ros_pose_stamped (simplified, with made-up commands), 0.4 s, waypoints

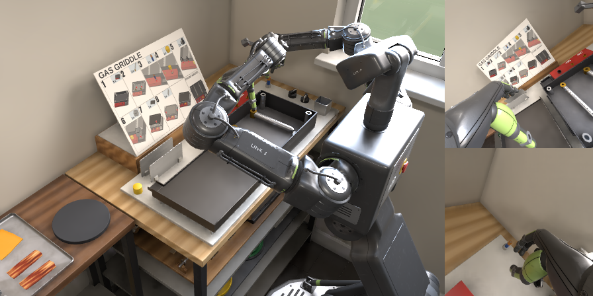R 583 -451 1008, 7 -6 -100, 27 -96 8, 27, tips 14 26 124, 24 68 125, 6 68 125, -10 40 66, -21 39 60. L 428 15 1185, 0 0 -100, -100 0 0, 96, tips 15 12 123, 21 -106 124, 4 -106 125, -13 -107 122, -28 -104 102. Base. Camera -178 956 1929, 44 -63 -64, -81 -59 2
right_pose: {position: {x: 0.5825, y: -0.4511, z: 1.0081}, orientation: {x: 0.989, y: 0.139, z: 0.028, w: 0.036}}
right_gripper: {position: 0.0269}
right_thumb: {thumb_x: 0.0145, thumb_y: 0.0258, thumb_z: 0.1240}
right_index: {index_x: 0.0237, index_y: 0.0675, index_z: 0.1254}
right_middle: {middle_x: 0.0060, middle_y: 0.0678, middle_z: 0.1250}
right_ring: {ring_x: -0.0096, ring_y: 0.0405, ring_z: 0.0656}
right_little: {little_x: -0.0214, little_y: 0.0390, little_z: 0.0597}
left_pose: {position: {x: 0.4284, y: 0.0149, z: 1.1852}, orientation: {x: 0.708, y: -0.707, z: -0.003, w: 0.001}}
left_gripper: {position: 0.0960}
left_thumb: {thumb_x: 0.0150, thumb_y: 0.0120, thumb_z: 0.1231}
left_index: {index_x: 0.0211, index_y: -0.1056, index_z: 0.1242}
left_middle: {middle_x: 0.0040, middle_y: -0.1062, middle_z: 0.1253}
left_ring: {ring_x: -0.0126, ring_y: -0.1069, ring_z: 0.1215}
left_little: {little_x: -0.0281, little_y: -0.1044, little_z: 0.1022}
base: {forward: 0.0000, left: 0.0000, turn_left: 0.000}

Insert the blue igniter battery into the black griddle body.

right_pose: {position: {x: 0.5959, y: -0.4797, z: 1.0020}, orientation: {x: 0.981, y: 0.194, z: 0.016, w: 0.021}}
right_gripper: {position: 0.0266}
right_thumb: {thumb_x: 0.0146, thumb_y: 0.0256, thumb_z: 0.1240}
right_index: {index_x: 0.0237, index_y: 0.0672, index_z: 0.1255}
right_middle: {middle_x: 0.0059, middle_y: 0.0679, middle_z: 0.1250}
right_ring: {ring_x: -0.0097, ring_y: 0.0405, ring_z: 0.0648}
right_little: {little_x: -0.0211, little_y: 0.0391, little_z: 0.0591}
left_pose: {position: {x: 0.4267, y: 0.0174, z: 1.1861}, orientation: {x: 0.708, y: -0.707, z: -0.002, w: 0.001}}
